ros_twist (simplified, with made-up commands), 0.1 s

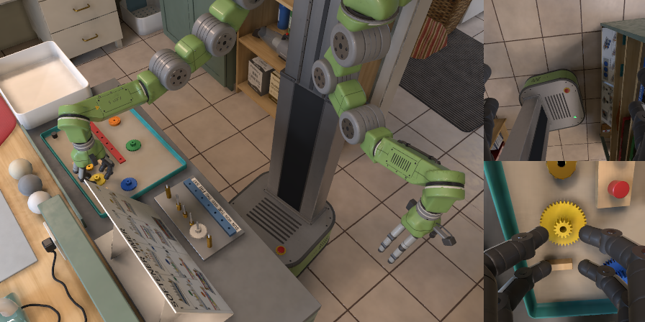R 658 -279 48, -1 1 -100, -98 18 1, 26, tips 18 -21 147, 18 21 146, -18 21 147, -18 -21 146. L 246 555 125, 0 0 -100, 96 -29 0, 126, tips 18 74 147, 18 -74 147, -18 -74 147, -18 74 147. Base. Camera 975 592 1135, -48 -42 -77, -68 74 2

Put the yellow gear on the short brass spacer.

right_twist: {linear: {x: 0.000, y: 0.001, z: -0.008}, angular: {x: 0.00, y: 0.00, z: 0.00}}
right_gripper: {position: 0.026}
right_thumb: {thumb_x: 0.000, thumb_y: 0.000, thumb_z: 0.000}
right_index: {index_x: 0.000, index_y: 0.000, index_z: 0.000}
right_middle: {middle_x: 0.000, middle_y: 0.000, middle_z: 0.000}
right_ring: {ring_x: 0.000, ring_y: 0.000, ring_z: 0.000}
left_twist: {linear: {x: 0.000, y: 0.000, z: 0.000}, angular: {x: 0.00, y: 0.00, z: 0.00}}
left_gripper: {position: 0.126}
left_thumb: {thumb_x: 0.000, thumb_y: 0.000, thumb_z: 0.000}
left_index: {index_x: 0.000, index_y: 0.000, index_z: 0.000}
left_middle: {middle_x: 0.000, middle_y: 0.000, middle_z: 0.000}
left_ring: {ring_x: 0.000, ring_y: 0.000, ring_z: 0.000}
cmd_vel: {linear: {x: 0.000, y: 0.000}, angular: {z: 0.00}}
